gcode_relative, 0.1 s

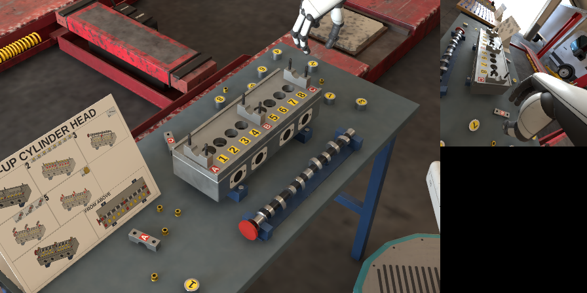R 499 -416 183, 1 1 -100, 95 32 1, 52, tips 22 30 176, 34 103 178, 9 103 178, -14 57 94, -30 55 85. Base. Camera 691 1104 1178, 5 -73 -68, -100 -7 0

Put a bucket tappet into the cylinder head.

G91 G1 X-0.1 Y-13.9 Z-14.4 A0.0 B0.1 C1.2 S52.3
